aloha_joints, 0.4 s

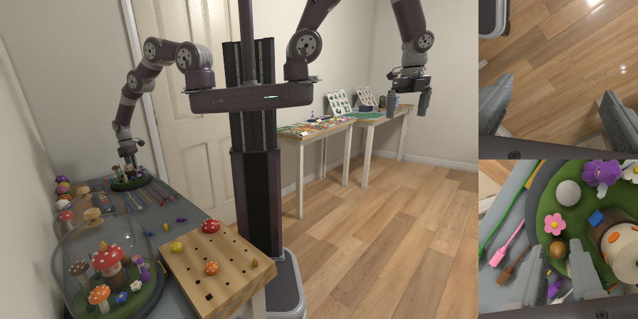R joints 111 74 39 27 -1 40 -24, -118 -639 842, -1 1 -100, 100 5 0, 27. L joints 89 25 28 103 0 24 -89, 66 545 1058, 0 0 -100, 0 100 0, 94. Torso joints 878. Base. Camera 879 25 1199, -94 -10 -32, -8 99 -8
[1.550, 0.432, 0.495, 1.789, -0.001, 0.426, -1.550, 1.00, 1.942, 1.287, 0.684, 0.476, -0.014, 0.701, -0.414, 0.28, 0.878, 0.000, 0.000, 0.000]

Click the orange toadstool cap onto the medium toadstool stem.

[1.550, 0.431, 0.495, 1.790, -0.001, 0.426, -1.549, 1.00, 1.938, 0.974, 0.809, 0.646, -0.014, 0.722, -0.411, 0.28, 0.878, 0.000, 0.000, 0.000]
